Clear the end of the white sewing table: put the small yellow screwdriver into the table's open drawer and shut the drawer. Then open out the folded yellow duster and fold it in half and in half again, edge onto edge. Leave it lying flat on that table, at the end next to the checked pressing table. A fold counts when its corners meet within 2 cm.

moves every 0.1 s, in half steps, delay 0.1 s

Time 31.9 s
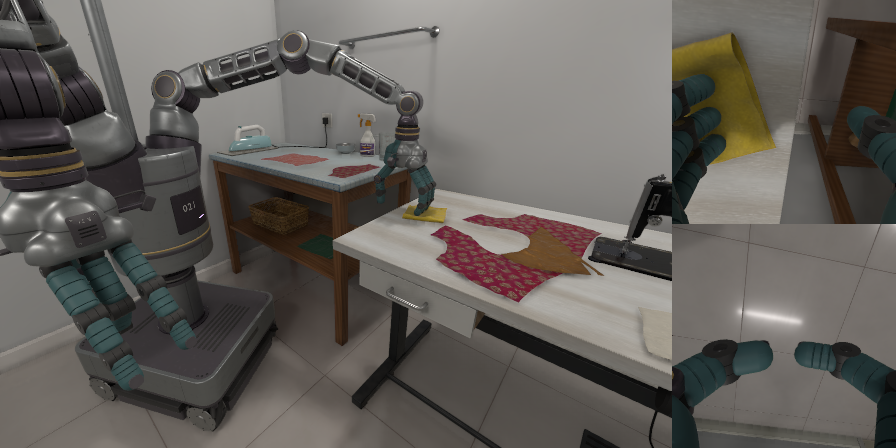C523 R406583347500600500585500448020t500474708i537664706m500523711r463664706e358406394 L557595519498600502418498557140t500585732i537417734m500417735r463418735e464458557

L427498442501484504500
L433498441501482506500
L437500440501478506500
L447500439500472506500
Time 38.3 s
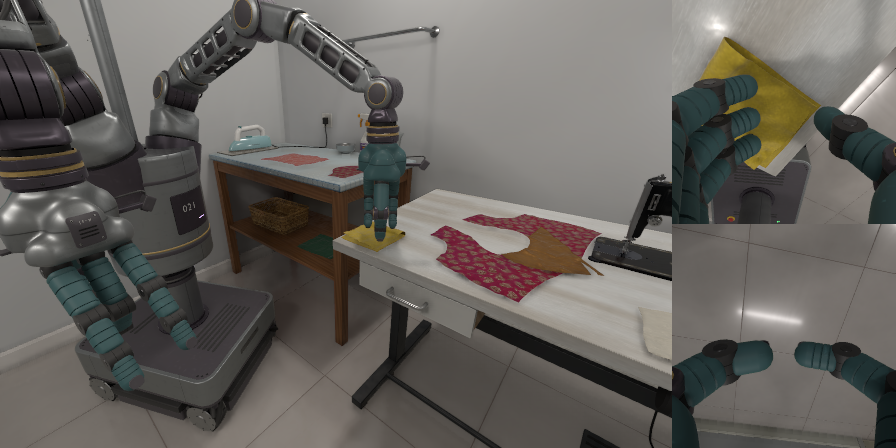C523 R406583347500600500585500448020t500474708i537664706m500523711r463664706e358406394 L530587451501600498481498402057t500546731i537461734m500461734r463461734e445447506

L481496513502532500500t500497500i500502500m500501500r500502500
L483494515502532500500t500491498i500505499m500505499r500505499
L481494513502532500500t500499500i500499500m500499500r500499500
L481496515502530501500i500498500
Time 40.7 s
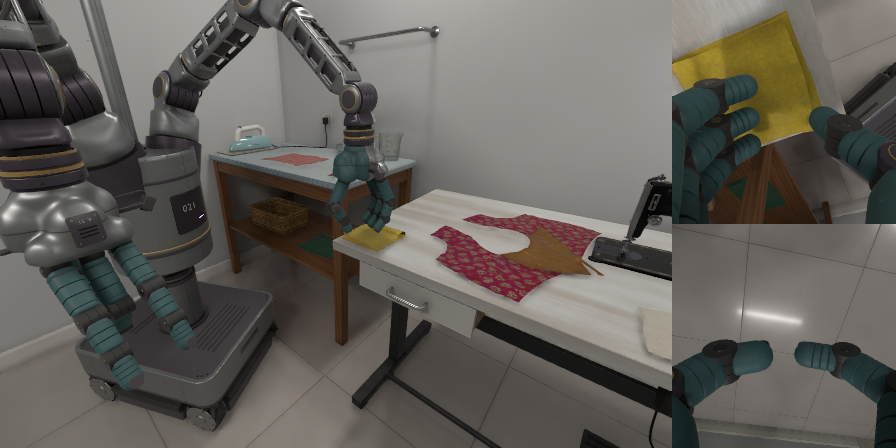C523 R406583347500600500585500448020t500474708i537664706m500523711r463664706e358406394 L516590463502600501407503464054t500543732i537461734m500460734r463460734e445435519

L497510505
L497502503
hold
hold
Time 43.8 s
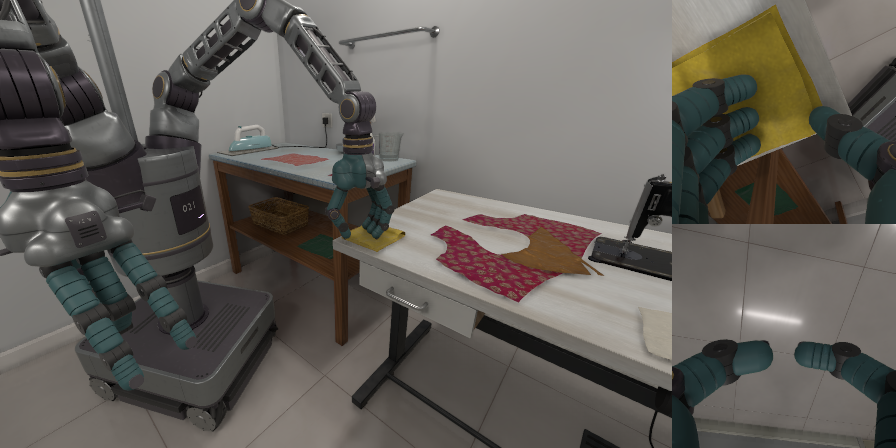C523 R406583347500600499585500448020t500474708i537664706m500523711r463664706e358406394 L516595463502600501406502467057t500544732i537459734m500458734r463459734e446438518

L505502505t500507500m500497500
L505502505t500508500i500496500m500496500r500495500
L503502505t500507500i500497500m500497500
L501502504t500506501
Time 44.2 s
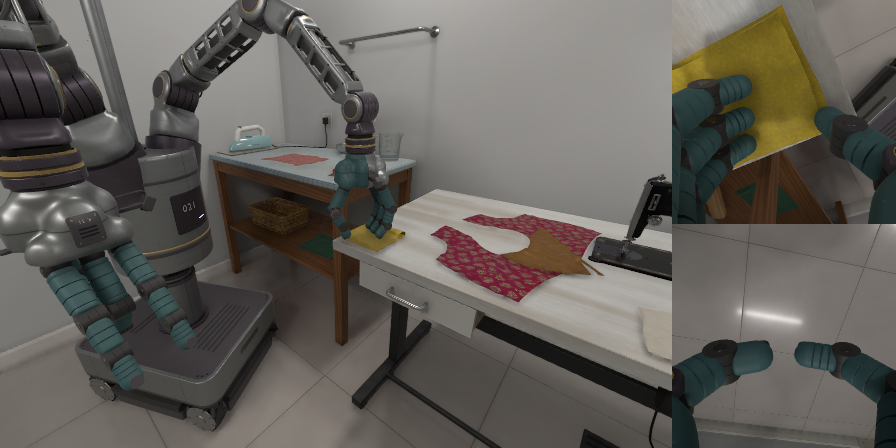C523 R406583347500600499585500448020t500474708i537664706m500523711r463664706e358406394 L518595464501600501406502467068t500550731i537454734m500454735r463453734e447439519

hold
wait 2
L499502502t500505501i500497500m500497500r500497500
L500500502
L503502503500500500500t500506500i500496500m500496500r500497500
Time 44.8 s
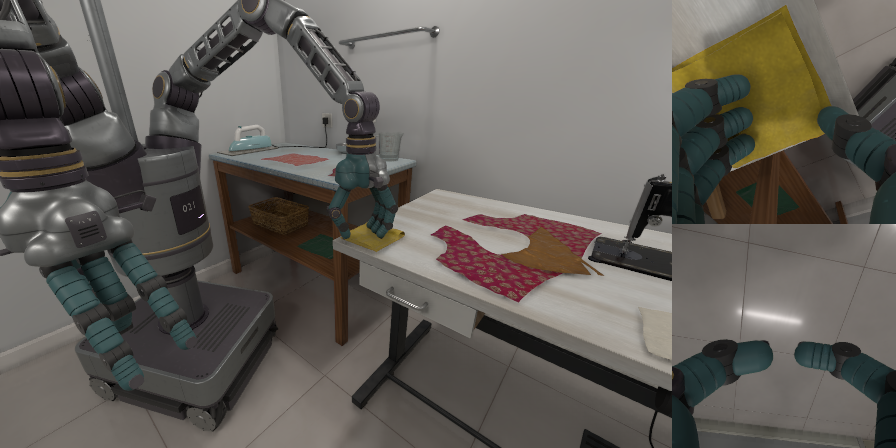C523 R406583347500600499585500448020t500474708i537664706m500523711r463664706e358406394 L518595464501600501406501467073t500553732i537452734m500452735r463451734e447440519

L503502503t500506500i500496500m500497500r500497500
L503500505t500506500m500497500r500497500
L503500503t500507500i500496500m500496500r500496500
L503500503m500495500r500496500
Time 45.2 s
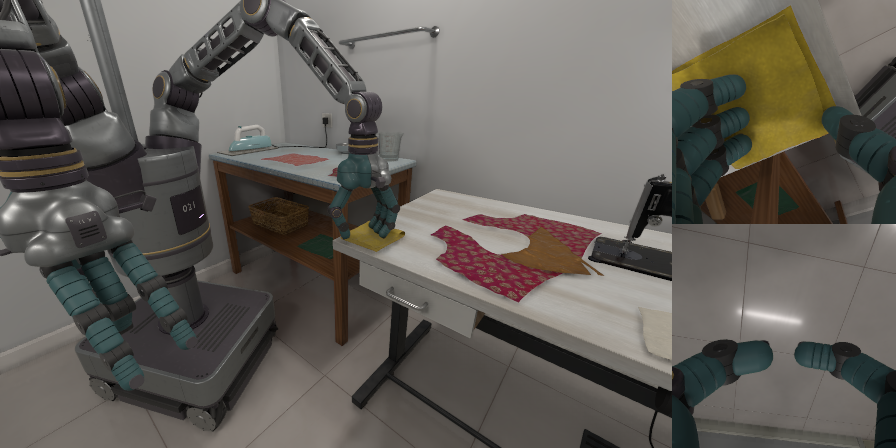C523 R406583347500600499585500448020t500474708i537664706m500523711r463664706e358406394 L519595464501600500406501467081t500558732i537448734m500448735r463448734e448440519

Lm500497500
Lt500502500
L499500502t500499500i500501500m500502500r500501500
Lt500494500i500503500m500504500r500503500
Lt500492500i500504500r500504500
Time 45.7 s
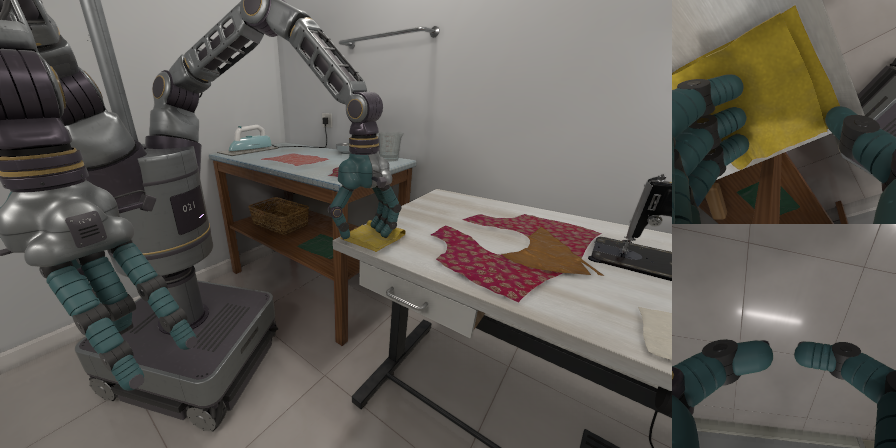C523 R406583347500600499585500448020t500474708i537664706m500523711r463664706e358406394 L520596464501600500406501467085t500560732i537447734m500447734r463446734e448441519

L499502502500500500500t500494500i500502500m500502500r500502500
Lt500501500i500497500m500497500r500497500
L501502504500500500500t500506500i500493500m500493500r500493500
L503502503t500502500i500496500m500496500r500496500
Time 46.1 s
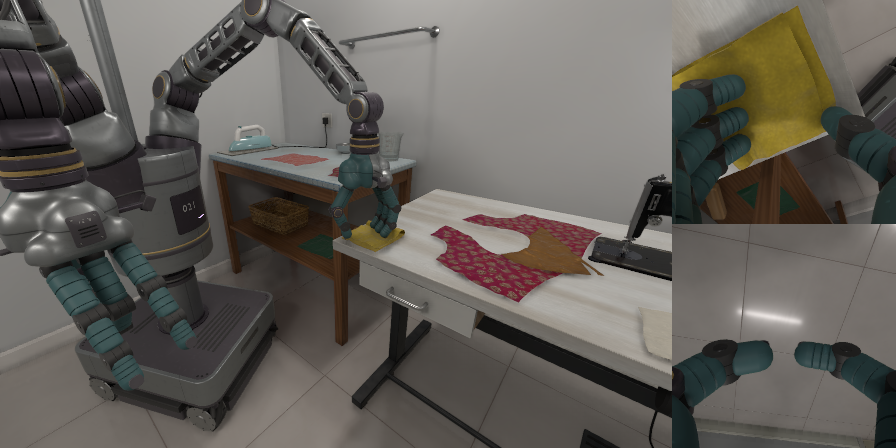C523 R406583347500600499585500448020t500474708i537664706m500523711r463664706e358406394 L520596464500600500406501467083t500557731i537446734m500446734r463446734e448441519

L503502505t500507500i500492500m500492500r500492500
L503502505t500505500i500495500m500495500r500495500
L505502505t500511500i500489500m500490500r500490500
L505502505t500510500i500491500m500491500r500491500
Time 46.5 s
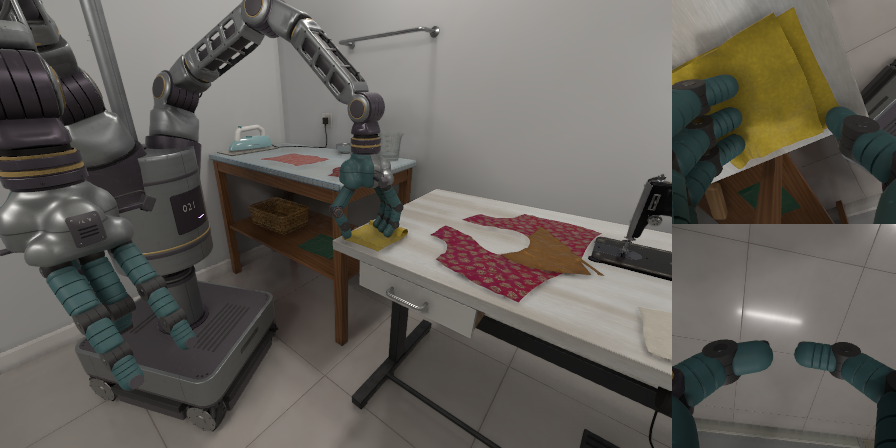C523 R406583347500600499585500448020t500474708i537664706m500523711r463664706e358406394 L521596465500600500406501467095t500562731i537439734m500439734r463439734e449442520

Lt500510501i500492501m500492501r500492501
Lm500494501r500495501
hold
Lt500496500i500501500m500501500r500501500
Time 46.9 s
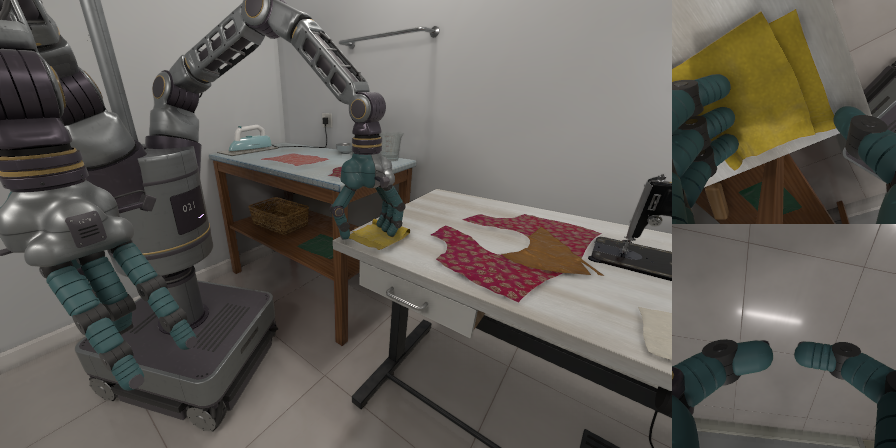C523 R406583347500600499585500448020t500474708i537664706m500523711r463664706e358406394 L522596465501600501406501467111t500571732i537432735m500432735r463432735e449442519

Lt500486499i500507499m500507499r500507499
Lt500476497i500512499m500513499r500512499
Lt500474496i500513499m500514499r500514499
Lt500508501i500498501m500498501r500498501
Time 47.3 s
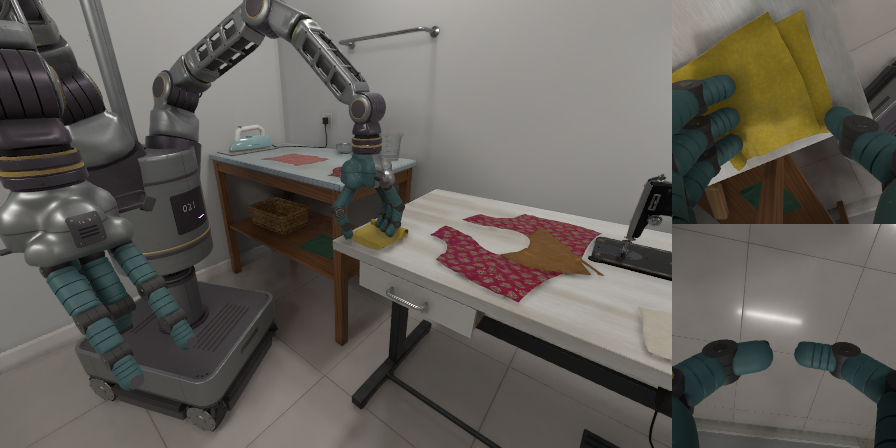C523 R406583347500600499585500448020t500474708i537664706m500523711r463664706e358406394 L522596465501600501406501467080t500551730i537442734m500443734r463443734e449442520

Lt500516502i500493501m500492501r500493501
Li500491501m500490501r500490501
Lt500508500i500494500m500493500r500493500
Lt500505500
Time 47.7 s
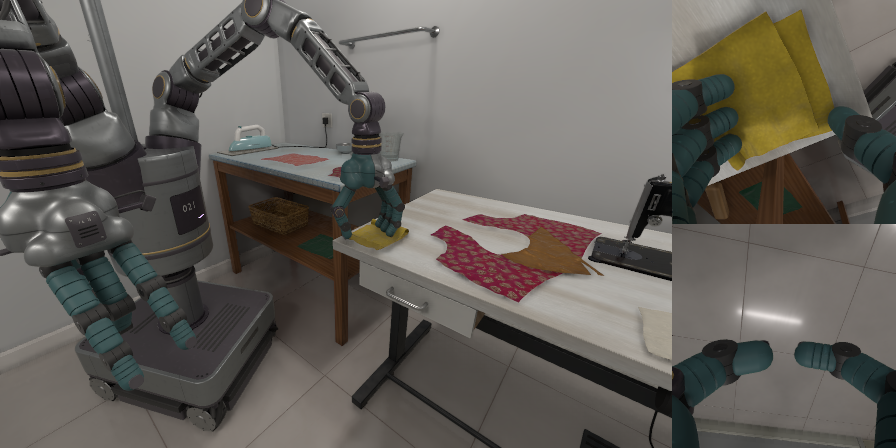C523 R406583347500600499585500448020t500474708i537664706m500523711r463664706e358406394 L522596465501600501406501467102t500565732i537435735m500435735r463435735e449442519

L493502498t500504500
L484502487499498502500m500499500
L476502477499496502500r500500501
L472502470t500500501i500501500m500502500r500502500
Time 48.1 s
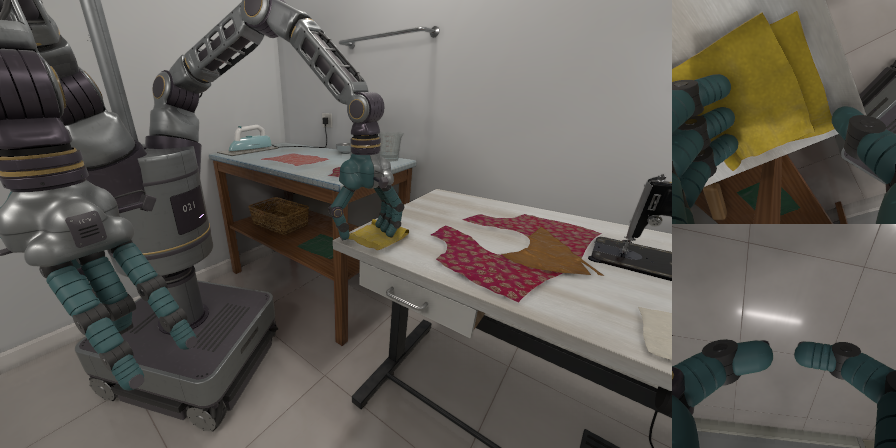C523 R406583347500600499585500448020t500474708i537664706m500523711r463664706e358406394 L520596463501600500406501466108t500568732i537433735m500433734r463432735e448441518

L469502469499498502500t500499500i500502500r500503500
L469502469499496504500t500498500m500503500r500504500
L470502473i500503500m500503500
L470502473499496502500r500503500
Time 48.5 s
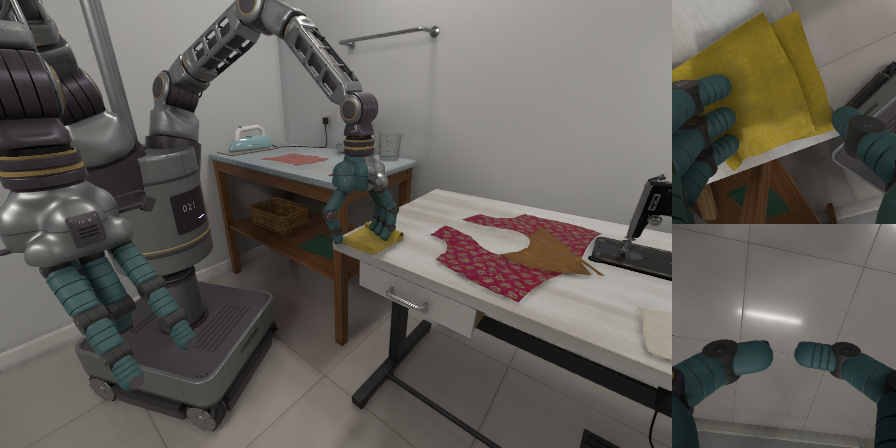C523 R406583347500600499585500448020t500474708i537664706m500523711r463664706e358406394 L515596456500600501407501463104t500567732i537434734m500435734r463434735e445441514

L477502481i500503500m500503500r500503500
L485502491
hold
L496502501497500505500r500502500
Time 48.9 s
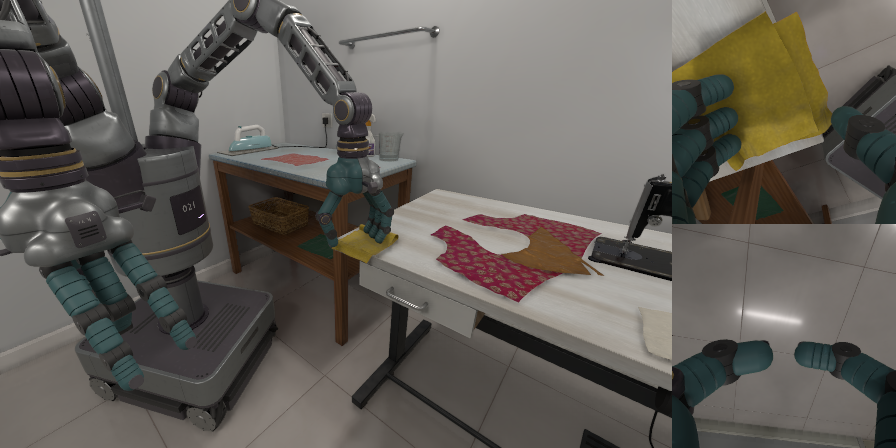C523 R406583347500600499585500448020t500474708i537664706m500523711r463664706e358406394 L512596453501600501407501462102t500567732i537436734m500437734r463436734e444440511

Lm500501501
Lr500502501
Li500501501
hold
Lr500501500
L499492502500500500500t500496500i500504500m500504500r500504500
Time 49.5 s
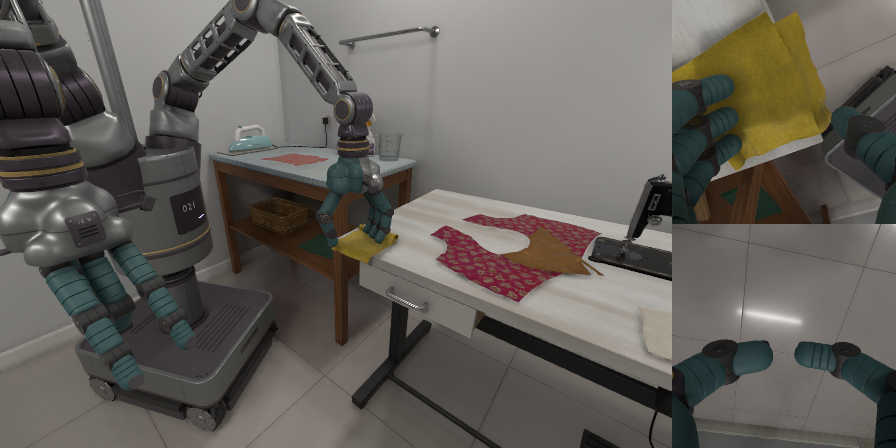C523 R406583347500600499585500448020t500474708i537664706m500523711r463664706e358406394 L512596453501600501407501462102t500567732i537437735m500437735r463437735e444440512

L499480502499500502500t500491500i500510500m500509500r500510500
L498466500t500488500i500512500m500512500r500512500
L496462499500496498500t500488500i500512500m500512500r500512500
L491468490503492489500t500488500i500513500m500513500r500513500
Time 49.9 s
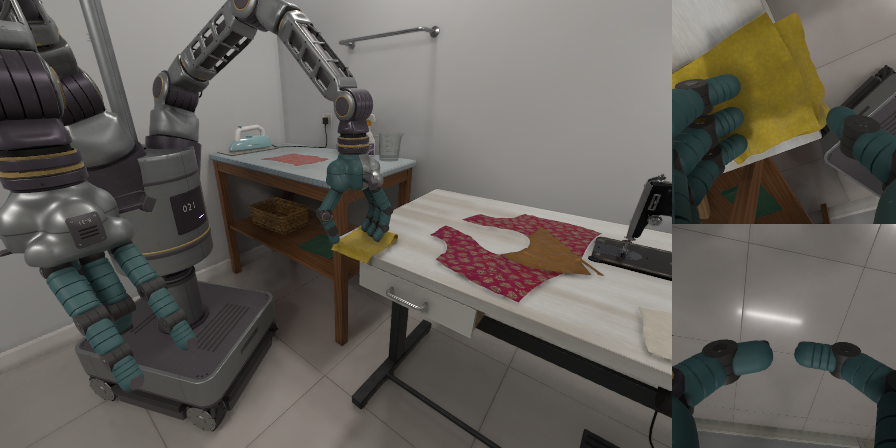C523 R406583347500600500585500448020t500474708i537664706m500523711r463664706e358406394 L512592453500600500408500462083t500558732i537447735m500447735r463447735e443437513

L485480481507486478500t500488500i500506500m500506500r500506500
L481488474511484470500t500495500i500506500m500506500r500505500
L478492473512482468500t500495500
L480492472512482466500t500498499i500503499m500503499r500503499
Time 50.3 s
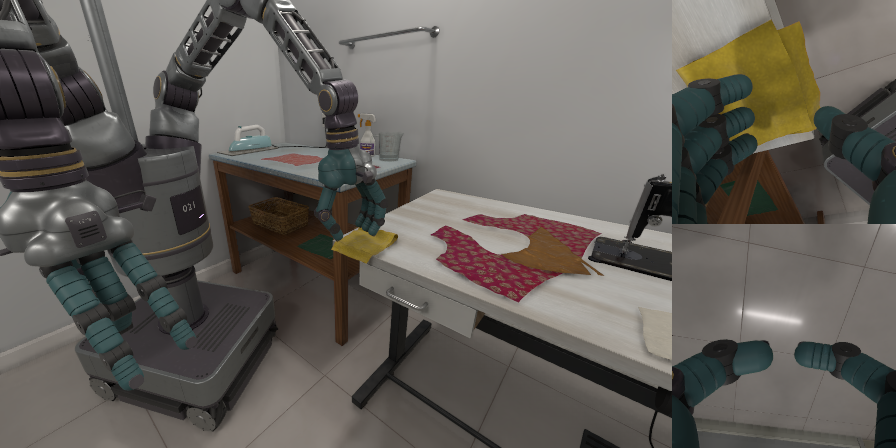C523 R406583347500600500585500448020t500474708i537664706m500523711r463664706e358406394 L510588449515599505413516453063t500547732i537456735m500456735r463456735e429430499

L481494474514480465500t500499500r500501500
L480494472514480465500t500498500
L482494472513482464500t500499500
L483496473513482464500
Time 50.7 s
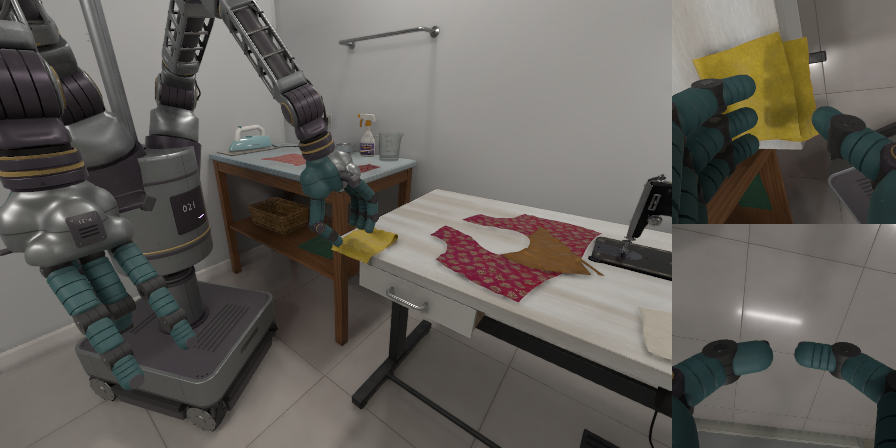C523 R406583347500600499585500448020t500474708i537664706m500523711r463664706e358406394 L507588444535592517427538444058t500545732i537459734m500458734r463458735e408432477

L483504473514484465500
L486516477518488466500
L488536485523494467500
L491552490525498469500
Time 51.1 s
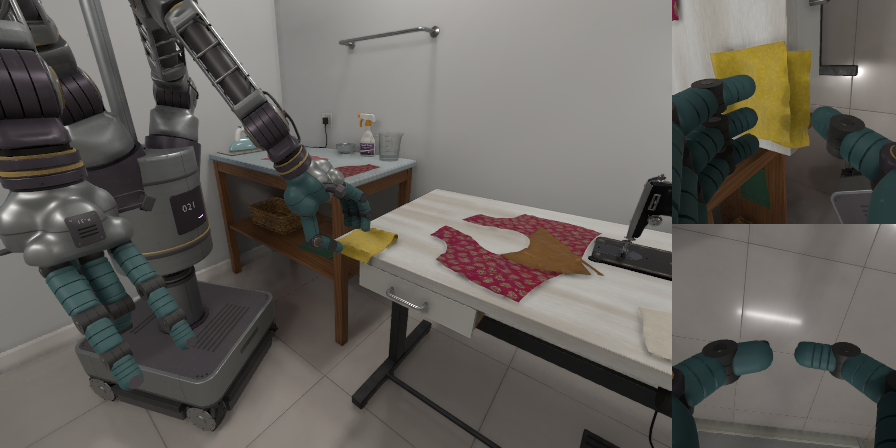C523 R406583347500600499585500448020t500474708i537664706m500523711r463664706e358406394 L505590439552580530444558442058t500545732i537459734m500458734r463458735e388448457

L495556497524500473500
L501548506519502479500
L510530516511502487500
L519514524504502493500
